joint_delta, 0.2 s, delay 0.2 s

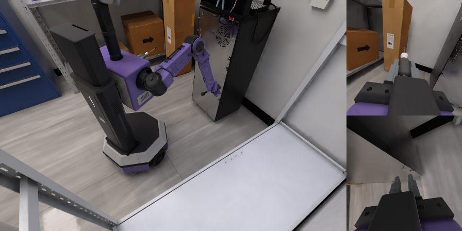R joints 118 8 -17 100 -47 36 50, 585 -392 429, 67 -1 -74, -36 -88 -31, 23. L joints 26 83 108 132 -75 73 -82, 488 300 558, 100 0 0, 0 -100 -5, 29. Torso joints 364. Base. Camera -403 -727 1312, 51 41 -76, 60 -80 -3

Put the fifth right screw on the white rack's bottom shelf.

R425514525395505464524500 L500500500500498501501490 B500500500
